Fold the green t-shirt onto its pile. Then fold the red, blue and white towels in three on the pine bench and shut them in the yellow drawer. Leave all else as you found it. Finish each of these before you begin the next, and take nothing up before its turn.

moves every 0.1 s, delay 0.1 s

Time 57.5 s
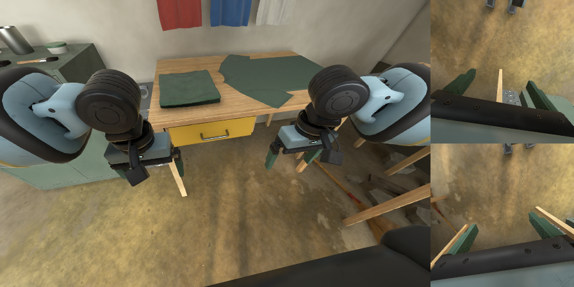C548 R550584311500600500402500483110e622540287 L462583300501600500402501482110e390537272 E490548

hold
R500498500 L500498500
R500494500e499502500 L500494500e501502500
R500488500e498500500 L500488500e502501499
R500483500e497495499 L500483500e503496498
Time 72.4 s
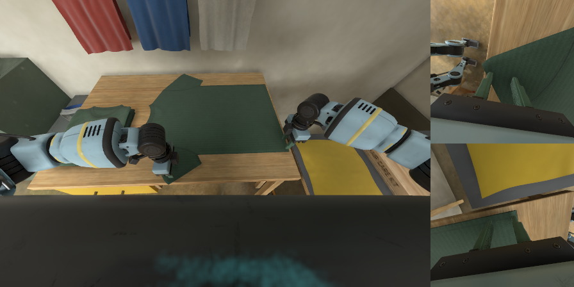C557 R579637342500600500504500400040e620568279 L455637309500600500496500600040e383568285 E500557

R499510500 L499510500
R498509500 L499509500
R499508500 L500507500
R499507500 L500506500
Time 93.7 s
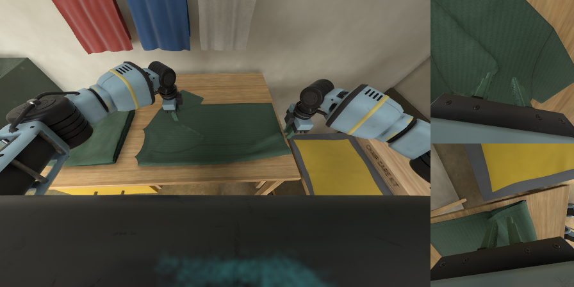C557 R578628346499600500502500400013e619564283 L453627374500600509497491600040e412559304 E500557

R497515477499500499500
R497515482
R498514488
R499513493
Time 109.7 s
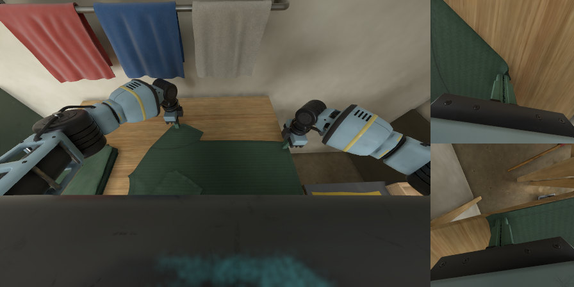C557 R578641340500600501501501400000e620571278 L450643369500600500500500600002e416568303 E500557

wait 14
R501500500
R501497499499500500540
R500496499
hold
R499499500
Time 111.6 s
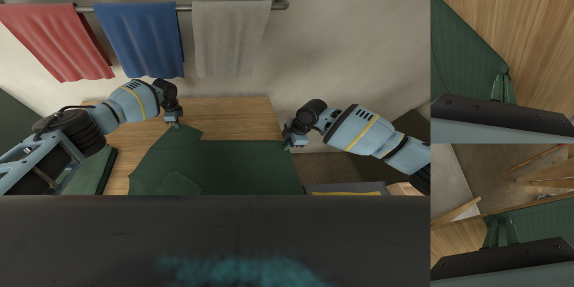C557 R578640340500600500501500400023e621570277 L450643369500600500500500600002e416568303 E500557

hold
R499502499
R500504499
R500505500
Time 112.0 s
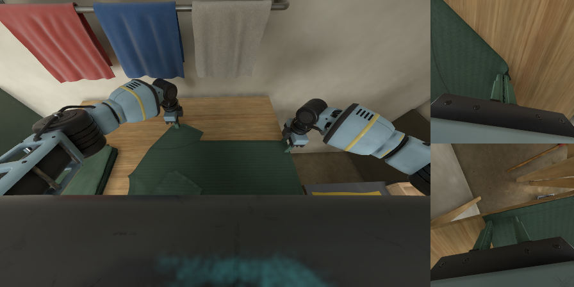C557 R578640339500600500500500400040e621570277 L450643369500600500500500600002e416568303 E500557

R500505501
hold
hold
hold
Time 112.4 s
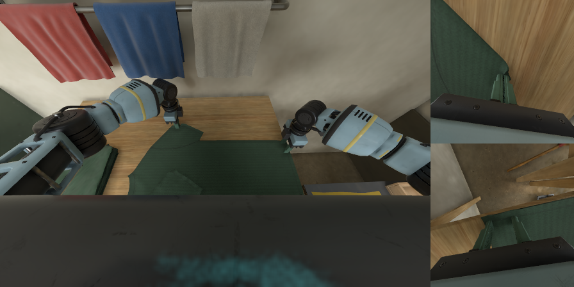C557 R578641339500600500501500400040e620571278 L450643369500600501500499600002e416568303 E500557

R500503500
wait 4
R500504500500500500492
hold
R500503500
hold
R500503500500500500496
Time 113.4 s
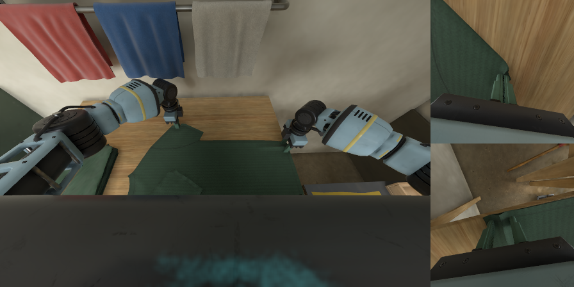C557 R578641339500600500501500400033e620571278 L450643369500600501500499600002e416568303 E500557

hold
R500503500500500500494
hold
R500504501500500500495
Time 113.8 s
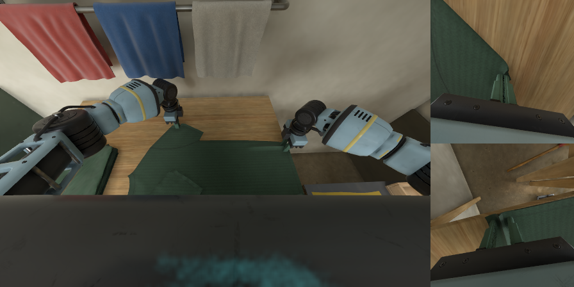C557 R578641339500600500501500400023e620571278 L450643369500600501500499600002e416568303 E500557

hold
R500503500500500500494
hold
R501503500500501500496
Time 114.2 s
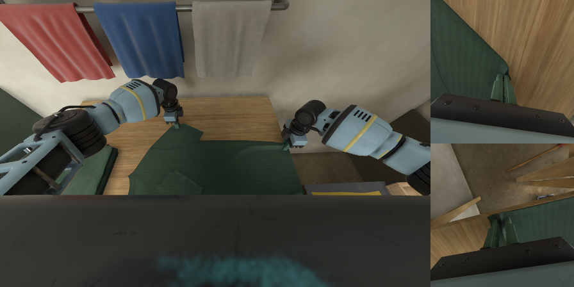C557 R578641340500600500501500400013e620571278 L450643369500600501500499600002e416568303 E500557

hold
R500503500500500500497
hold
R500504500
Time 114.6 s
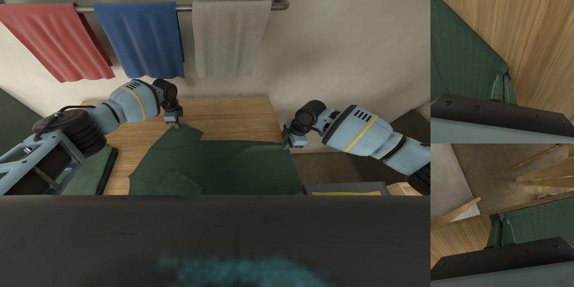C557 R578641340500600500500500400005e620571278 L450643369500600501500499600002e416568303 E500557

hold
hold
hold
R501503500
hold
hold
hold
R500504500
hold
hold
hold
R501503500
hold
hold
hold
R500504500
hold
hold
R501503500
hold
hold
R500504500
hold
hold
R501503500
hold
hold
R500504500
hold
hold
hold
R501503500
hold
hold
hold
R500504500
hold
hold
hold
R501503500
hold
hold
hold
R500504500
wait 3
R501503500
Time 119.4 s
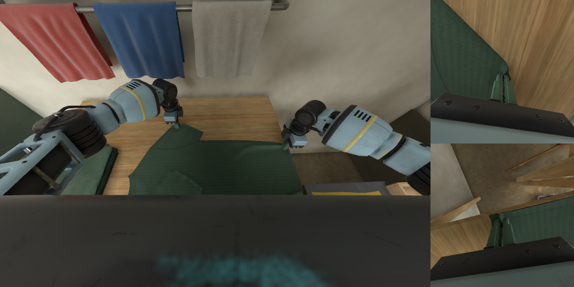C557 R578641340500600500500500400005e620571278 L450643369500600501500499600002e416568303 E500557

hold
hold
R500504500
hold
hold
R501503500
hold
hold
R500500501 L500501501500500500500
hold
R500501500 L500501500
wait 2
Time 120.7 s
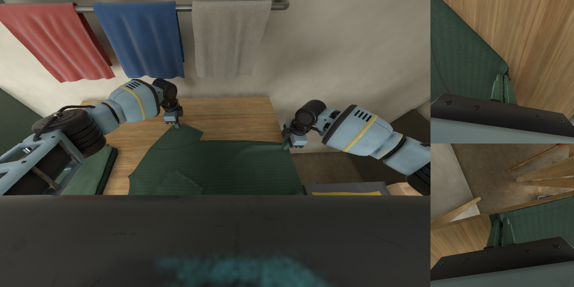C557 R578641339500600500500500400005e620571277 L450643369500600501500499600001e416567303 E500557

hold
R500501500500500500504 L500501500500500500508
hold
hold
L500501500500500500497
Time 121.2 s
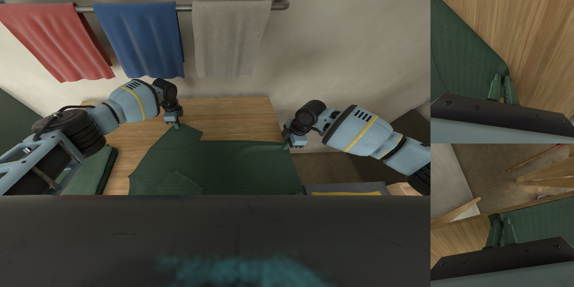C557 R578641339500600500500500400008e620571277 L450643369500600501500499600009e416567303 E500557

hold
L500501500500500500507
hold
hold
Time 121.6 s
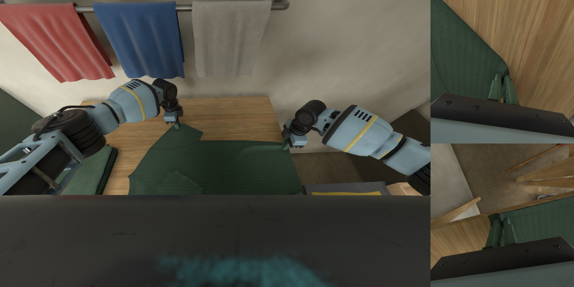C557 R578641339500600500500500400008e620571277 L450643369500600501500499600007e415567303 E500557

R500501500500500500495 L500501500500500500495
hold
hold
hold
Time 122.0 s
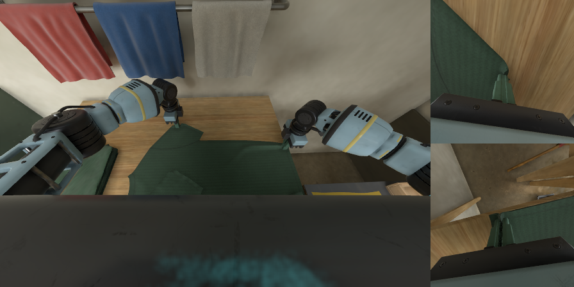C557 R578641339500600500500500400005e620571277 L450643369500600501500499600000e415568303 E500557

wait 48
R500502500 L500501499
R500502499501500500500 L499500497499500501500
R500500498502500500500 L499495496
R500498498502500500500 L500488495500500500500
R500495498503500500500 L501481493
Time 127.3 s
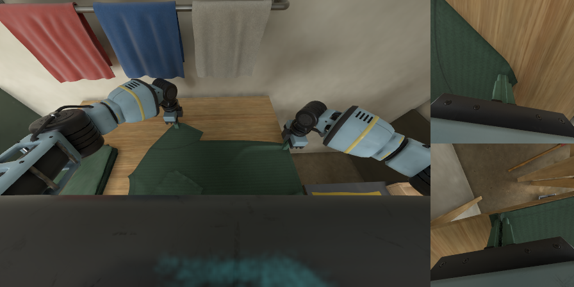C557 R578641339500600502500502400005e621571276 L450642368499600500500500600000e414567303 E500557

R500493497504500500500 L501477490
R501492496506500500500 L500473486500500500500
R500491495506500500500 L500470482
R500490494506500500500 L500470478501500500500
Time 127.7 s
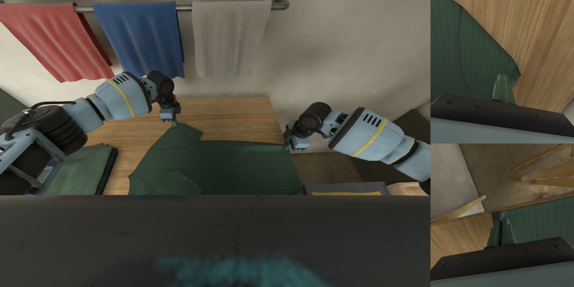C557 R578638338500600509500509400004e624570274 L450631363500600501500499600000e407564301 E500557

R500490493507500500500 L501471474
R501490493507500500500 L500472472e477486492
R501491492507499500500 L501474469500500500500
R500492491506499500500 L501478467
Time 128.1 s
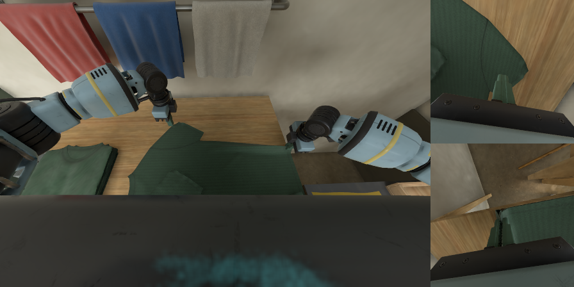C557 R578633335500598519501519402004e628567269 L451618353500600503499497600000e396558298 E500557

R500493490506500500500 L501481465500500500500
R500494491507500500500 L501484463
R500495490507500500500 L501487462500499500500
R500496489507500501500 L501491461
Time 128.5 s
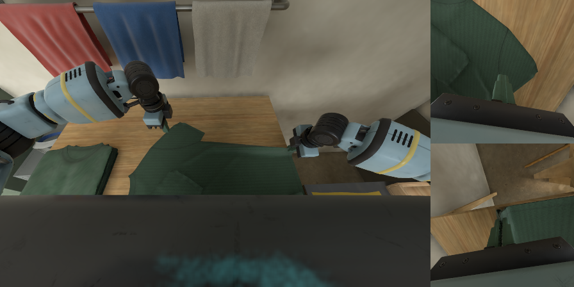C557 R578630331501596529501529404004e632565263 L451610337500600504499496600000e387555293 E500557

R501497489507500501500 L500494460500500500500
R500499489507500500500 L500498460e486497489
R500500489507500500500 L501501461500500500500
R500501490507499500500 L501505461
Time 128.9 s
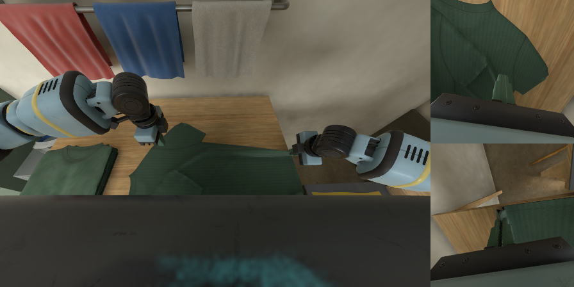C557 R578629326500592539501539408004e636564257 L451607321500600506499494600000e381554288 E500557

R500502490506499500500 L501509461500500500500
R500503490506500500500 L501513463
R500503490507500500500 L501516465501500500500
R501505490507500500500 L500519467
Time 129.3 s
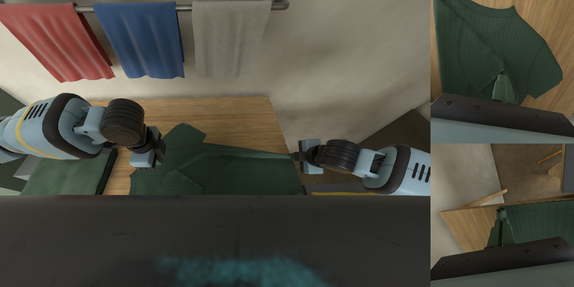C557 R579630322500588547502547412004e638563252 L452612304500600507499493600000e377557284 E500557

R500506491507500500500 L500521468
R500507492507500500500 L501524471500500500500
R500507493507499500500 L501527474
R500508493506499500500 L500529477501499500500
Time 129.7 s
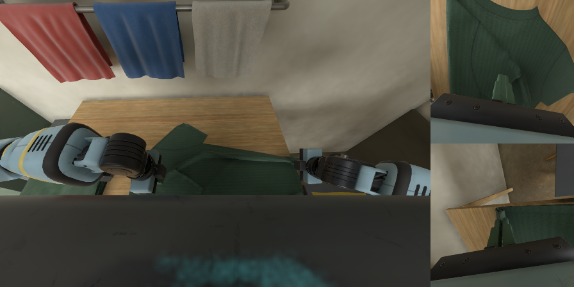C557 R579633318500583556502556417004e639563248 L452621291500600508498492600000e375563280 E500557

R500509494506500500500 L500528480e500514493
R500508496506500500500 L500526484
R500507497505500500500 L500523489
R500506497504500500500 L500519492501500500500
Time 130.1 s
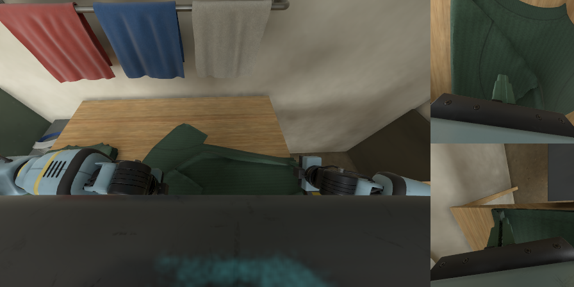C557 R579636316500577563503563423004e639564245 L452633283500600509498491600000e375570277 E500557

R500505498503500500500 L500515495
R500503499502500500500 L500511497
R500502500 L500507499
R500501500501500500500
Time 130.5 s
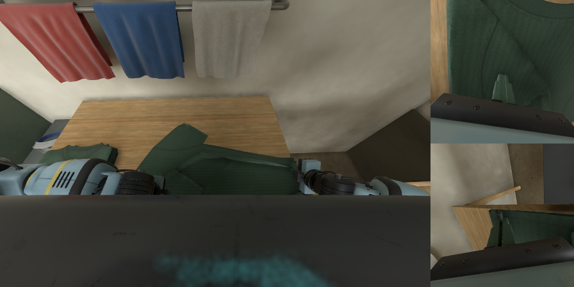C557 R579638315500575566503566425004e639565244 L452639281500600510498490599000e376573275 E500557

hold
hold
hold
L500499500500500500540
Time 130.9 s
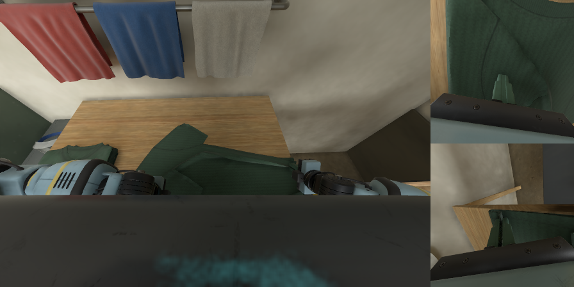C557 R579638315500574567502567426004e639565244 L452639281500600510498490600000e376574275 E500557

R500499500499500500500 L500497502
R500498501498500500500 L501495504499500500500
R500497502497500500500 L501492506
R500495503496500500500 L502490509498501500500
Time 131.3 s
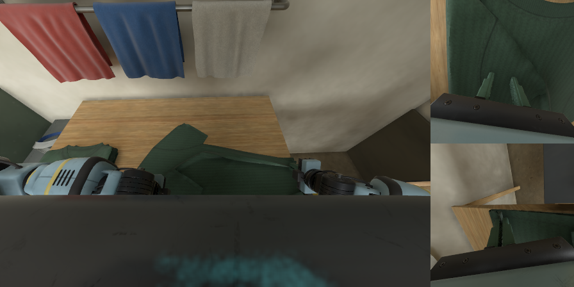C557 R579637315500576565502565424004e639565244 L453638282500600509498491600040e376573275 E500557

R501494504495500500500 L502488511497501500500
R501494505494500499500 L502486515497501500500
R500493506494500499500 L502485518497501500500
R500493507493500500500 L503486521497500500500
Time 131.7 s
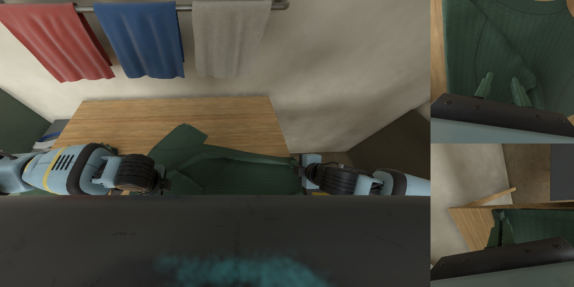C557 R579635317501581559503559419004e639564246 L453632288500600505499495600040e376570278 E500557

R500493508493500500500 L503489523497500500500
R500494509493500500500 L503493525497501500500
R500495510493500500500 L503496527498501500500
R500496511493500500500 L503498531e509493511
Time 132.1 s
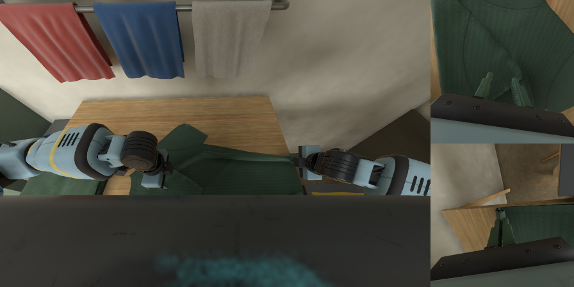C557 R579632320500586550503550414004e638563249 L455628298500600500500500600040e378566282 E500557

R499496511492500500500 L503499535
R500497511492500500500 L504500541
R500499512493500500500e495499515 L504501545
R500500512493500499500 L504500548
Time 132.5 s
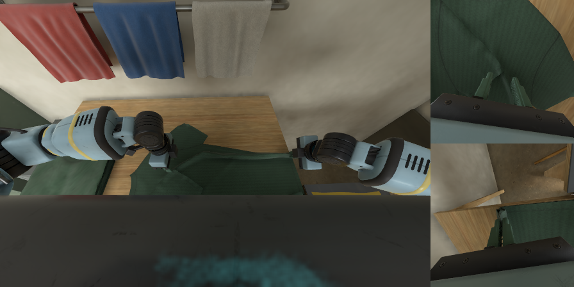C557 R579631325500592540503540408004e636564255 L456628314500600500500500600040e383564287 E500557

R500500512493500499500 L504500550
R500501512493500500500 L505501550
R500502512493500500500 L505501549
R500503511493500500500 L504501545e524495516
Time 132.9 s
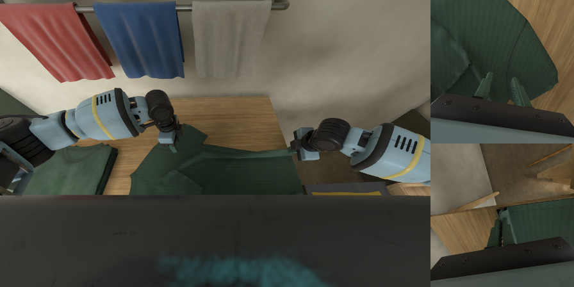C557 R579631330500595530503530405004e633564261 L458628335500600499500501600040e391564294 E500557

R500504510493500500500 L503500542
R500505510493500500500 L502500536
R500506510493500500500 L502502531
R500506509493500499500 L502504526
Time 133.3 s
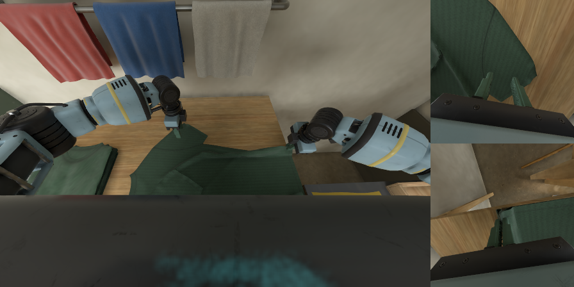C557 R578633335500598520503520402004e630566267 L459629352500600499500501600040e402562300 E500557

R500506508493500499500 L502505522
R500508507493500500500 L501508519
R500508506493500500500 L501510517
R500507505493500500500 L501510514
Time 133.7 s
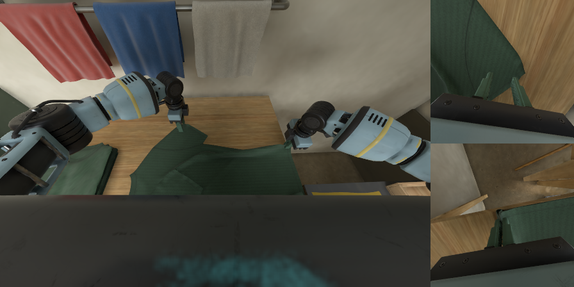C557 R578636338500600510503510400004e625568273 L459632361500600499500501600040e410563303 E500557

R500506504494500500500 L501510510
R500505502496500500500 L500509507
R500504502497500500500 L501507505501500500500
R500503501 L500504504
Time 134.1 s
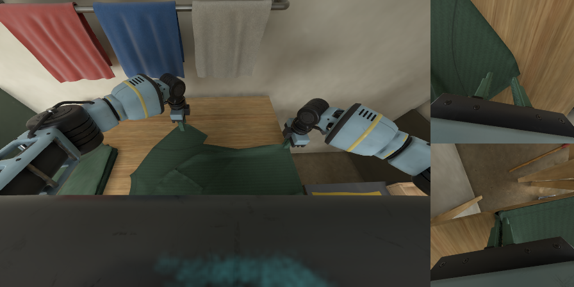C557 R578638339500600502503502400004e622570277 L460636365500600499500501600040e415565304 E500557

R500502500498500499500
R500501500
hold
L500500500
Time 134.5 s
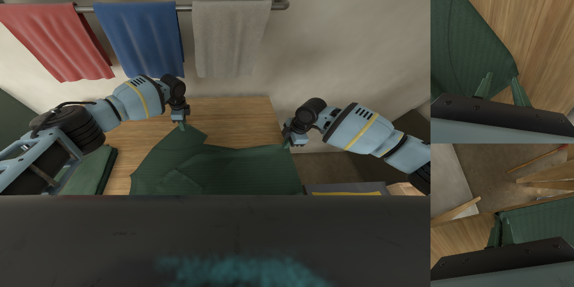C557 R578639340501600500503499400004e620570278 L460637365500600500500500600040e416565304 E500557

hold
L500501500
L499504500
L498507500
L498509500
L498510500
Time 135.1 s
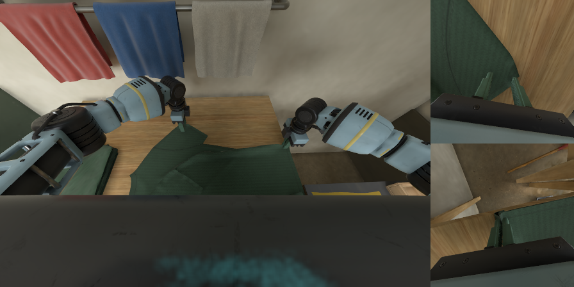C557 R578639340501600500503500400004e620570278 L459639365500600500500500600040e416566304 E500557

L497510500
L497508500
L499504500
L500502500
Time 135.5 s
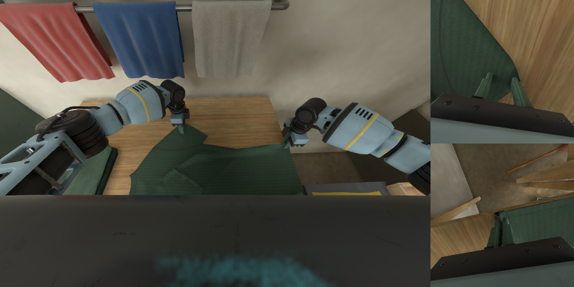C557 R578639340501600500503500400004e620570278 L458642365500600500500500600040e417568303 E500557

hold
L500500500
hold
L500501500
L500503500
L500504500
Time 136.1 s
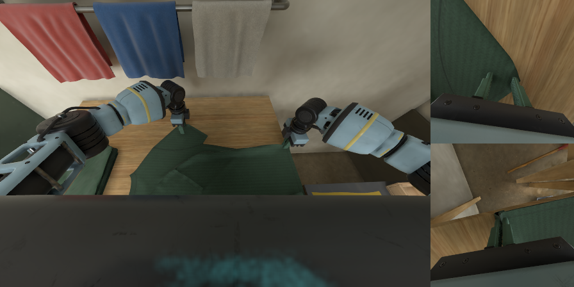C557 R578639340501600500503500400004e620570278 L458643365500600500500500600040e417568303 E500557

L500504500
hold
L500504500500499499490
L500504500500499499490
